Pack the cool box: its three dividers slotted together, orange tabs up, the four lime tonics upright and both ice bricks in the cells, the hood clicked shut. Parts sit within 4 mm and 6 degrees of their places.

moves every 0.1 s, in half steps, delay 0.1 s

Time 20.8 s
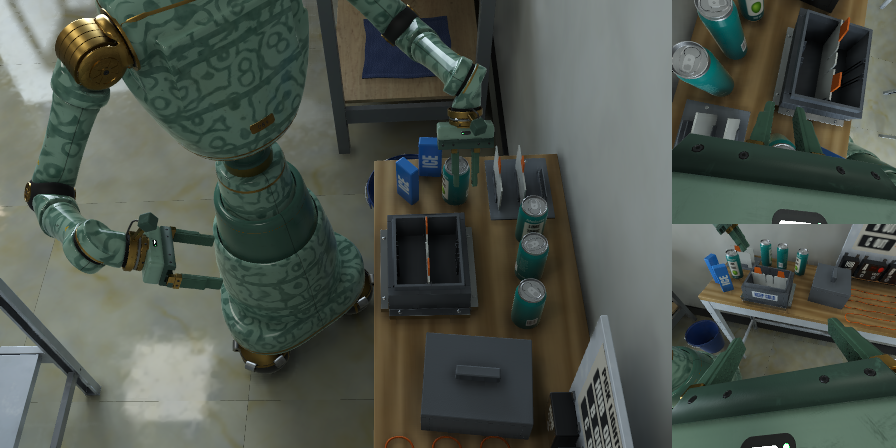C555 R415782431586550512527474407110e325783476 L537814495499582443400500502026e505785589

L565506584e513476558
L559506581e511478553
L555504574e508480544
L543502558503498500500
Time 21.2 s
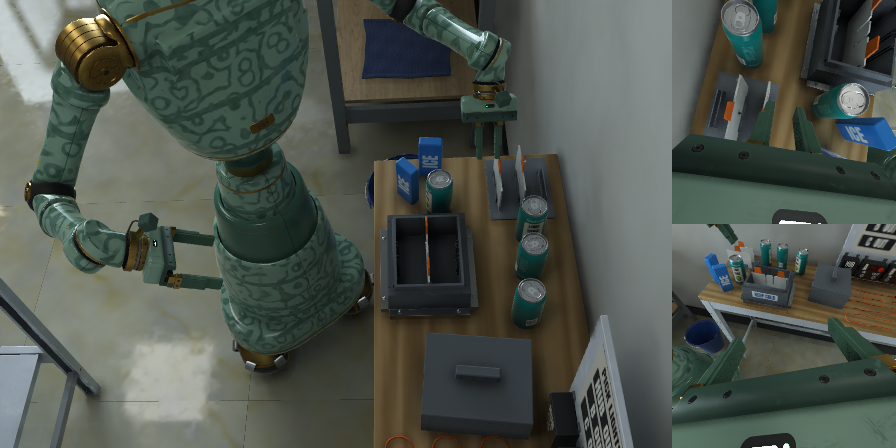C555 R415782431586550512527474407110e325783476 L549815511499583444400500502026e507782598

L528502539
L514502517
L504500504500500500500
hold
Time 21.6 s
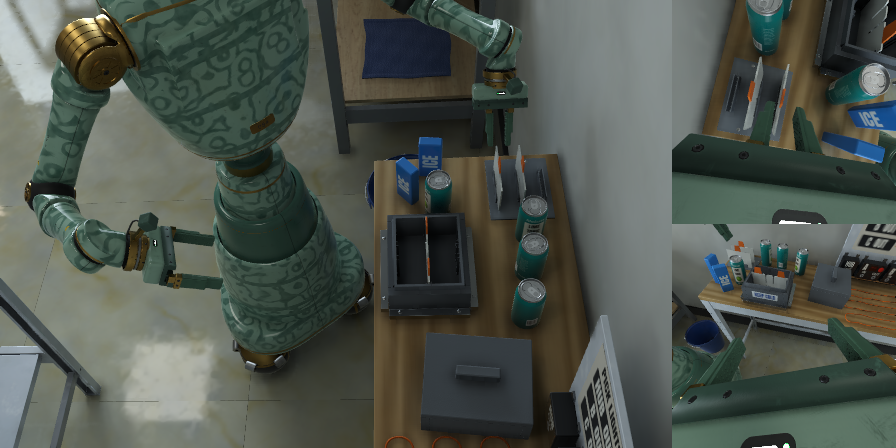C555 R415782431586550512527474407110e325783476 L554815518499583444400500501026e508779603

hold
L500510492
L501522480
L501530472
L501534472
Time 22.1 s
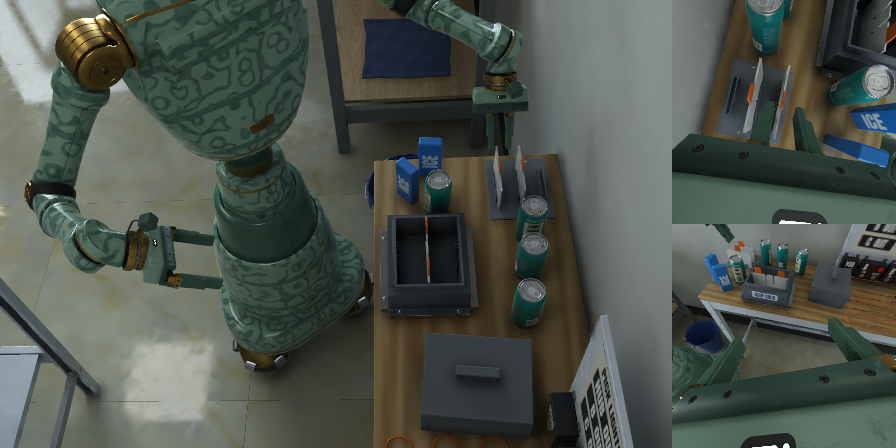C555 R415782431586550512527474407110e325783476 L555818516499583444400500501026e508780601

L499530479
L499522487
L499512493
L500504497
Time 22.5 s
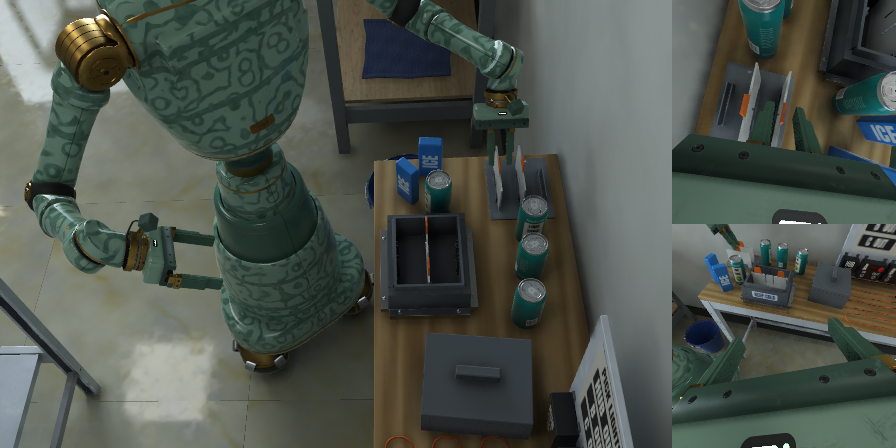C555 R415782431586550512527474407110e325783476 L555824511499583444400500501026e507782596

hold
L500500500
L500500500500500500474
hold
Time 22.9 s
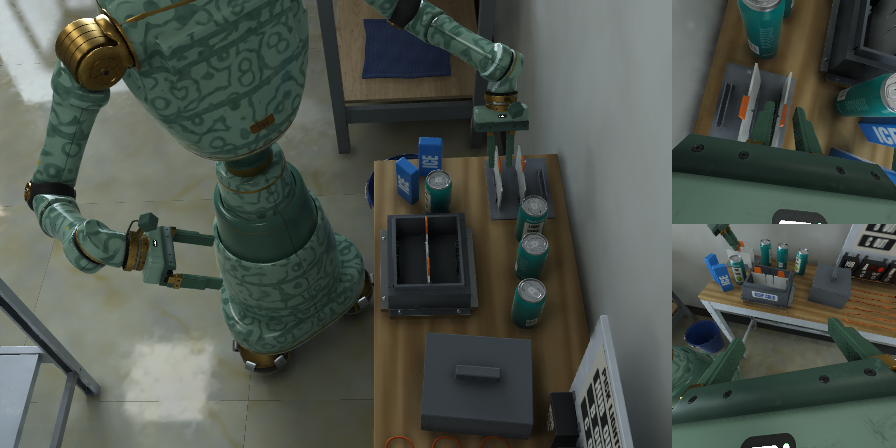C555 R415782431586550512527474407110e325783476 L555825510499583444400500501026e507783595

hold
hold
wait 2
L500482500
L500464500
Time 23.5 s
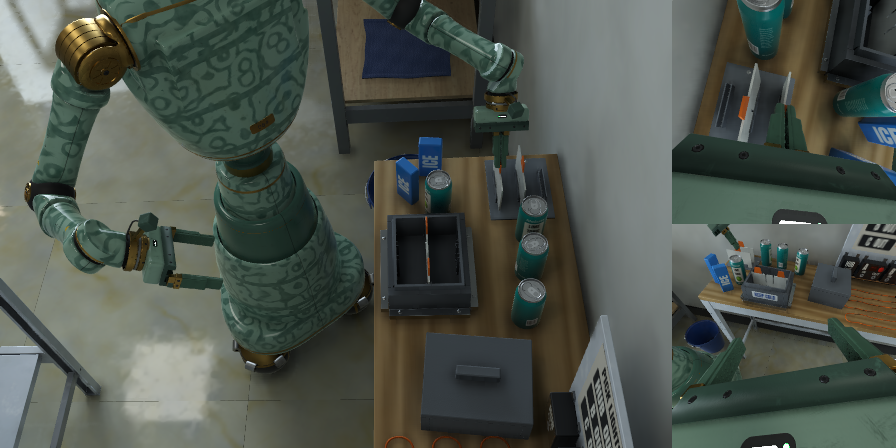C555 R415782431586550512527474407110e325783476 L555825510499583444400500502002e507783595

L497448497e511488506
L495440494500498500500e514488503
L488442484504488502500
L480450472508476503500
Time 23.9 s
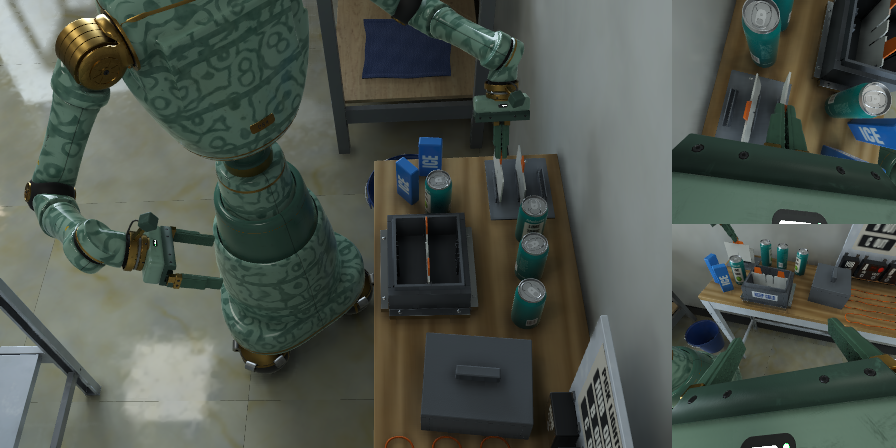C555 R415782431586550512527474407110e325783476 L554815510500583444400500501002e510780596

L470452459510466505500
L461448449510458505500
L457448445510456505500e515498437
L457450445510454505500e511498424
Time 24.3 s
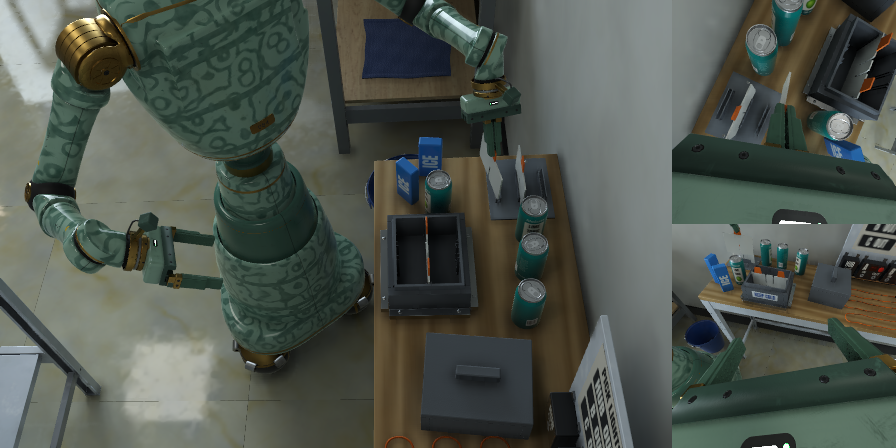C555 R415782431586550512527474407110e325783476 L548804501510587452403498476002e514778591

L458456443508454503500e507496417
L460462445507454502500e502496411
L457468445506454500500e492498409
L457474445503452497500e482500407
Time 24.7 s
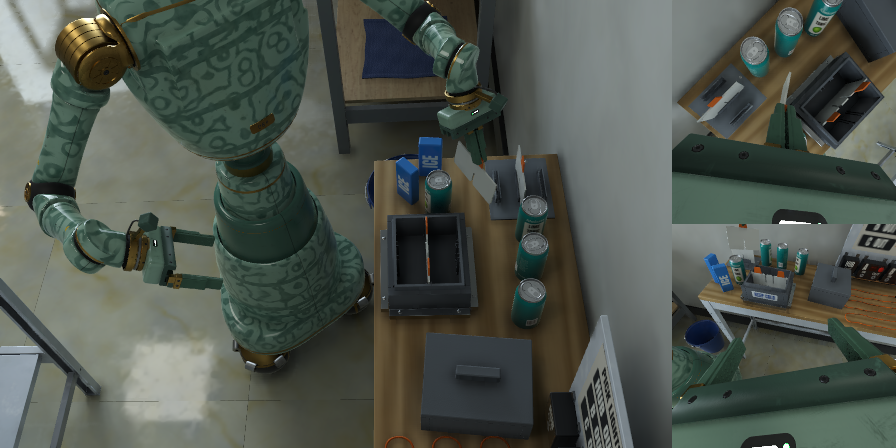C555 R415782431586550512527474407110e325783476 L538793487524590465419499441002e515777568

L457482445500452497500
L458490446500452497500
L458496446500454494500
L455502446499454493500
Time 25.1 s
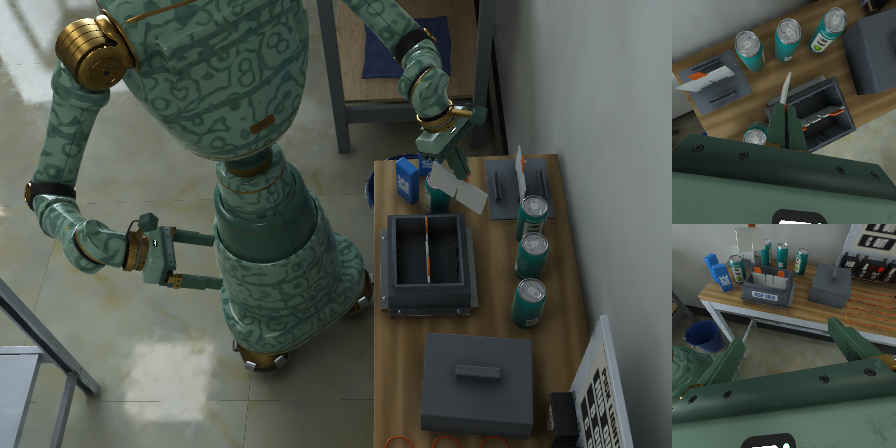C555 R415782431586550512527474407110e325783476 L530791477536590476442501419002e510777553

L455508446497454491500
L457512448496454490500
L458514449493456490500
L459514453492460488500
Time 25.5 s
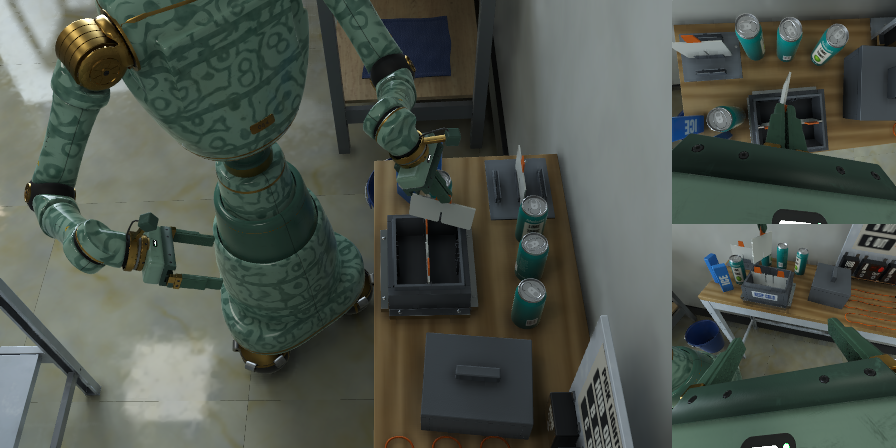C555 R415782431586550512527474407110e325783476 L520792465547587490473503404002e497777535

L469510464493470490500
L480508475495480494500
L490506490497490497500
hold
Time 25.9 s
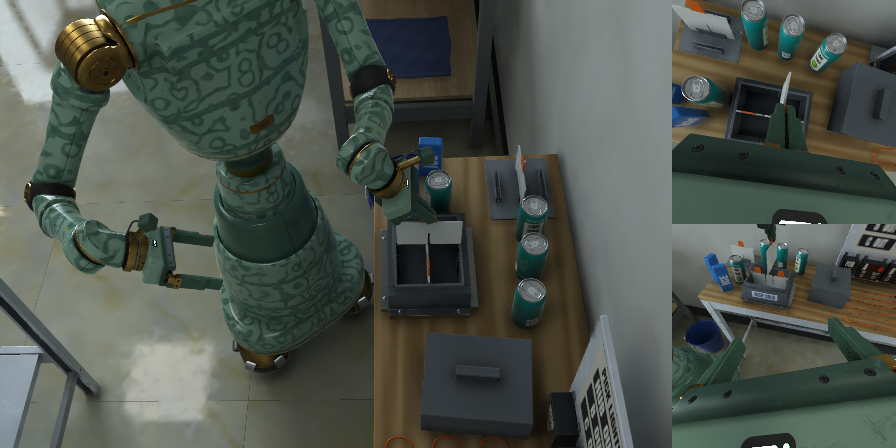C555 R415782431586550512527474407110e325783476 L514794456555583498497500400002e488773525

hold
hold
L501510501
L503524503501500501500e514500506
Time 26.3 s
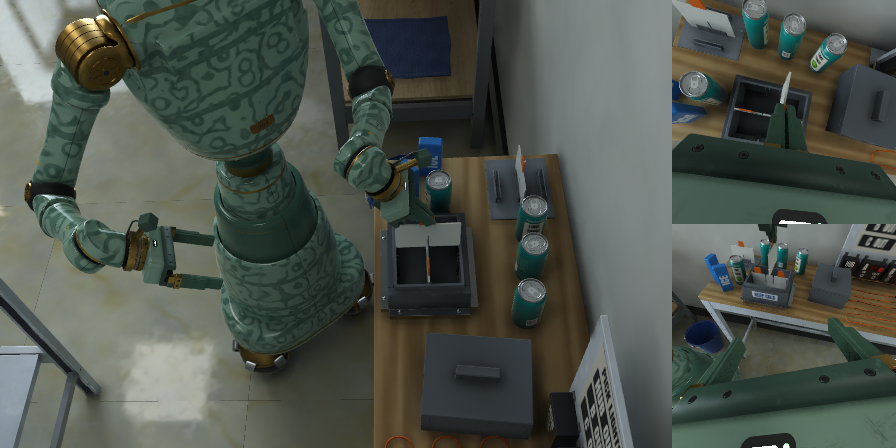C555 R415782431586550512527474407110e325783476 L513795456556583499498500400002e487773525

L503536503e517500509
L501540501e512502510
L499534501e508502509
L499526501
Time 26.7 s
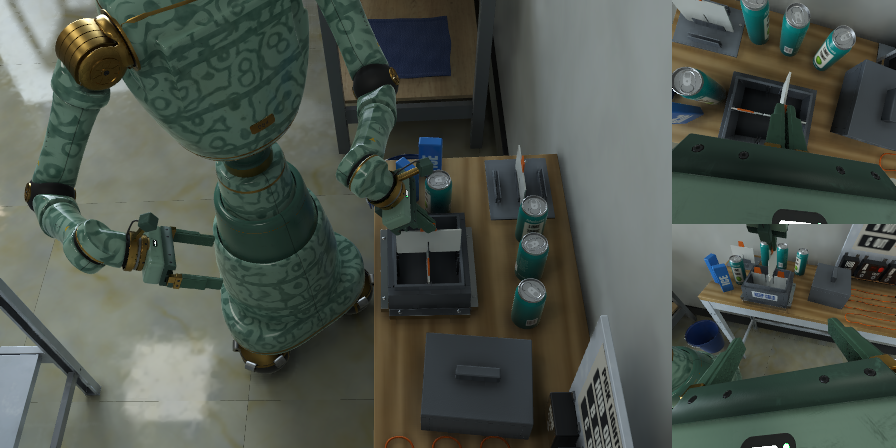C555 R415782431586550512527474407110e325783476 L514802456555583499498500400002e490773527

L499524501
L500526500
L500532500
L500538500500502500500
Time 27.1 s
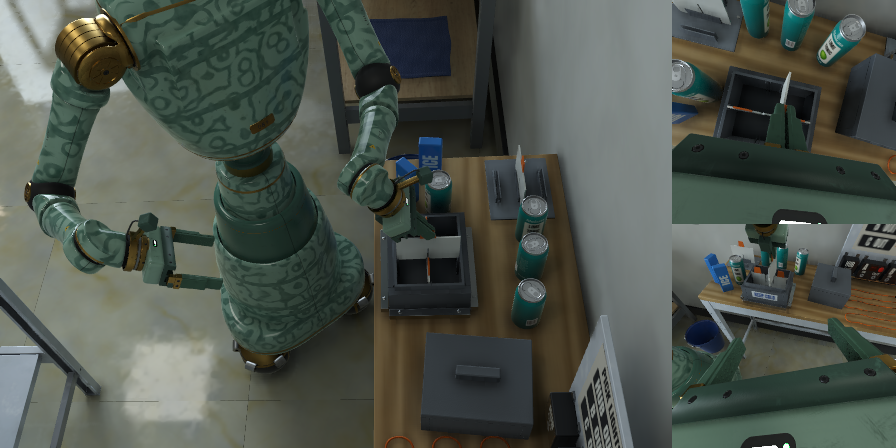C555 R415782431586550512527474407110e325783476 L514808456555583499498500400002e491773528

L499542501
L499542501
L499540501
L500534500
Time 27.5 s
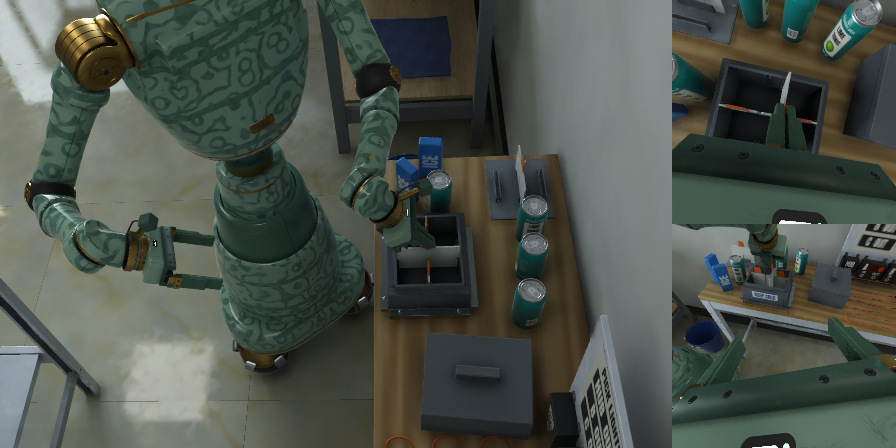C555 R415782431586550512527474407110e325783476 L513817456555583499498501400002e491774529

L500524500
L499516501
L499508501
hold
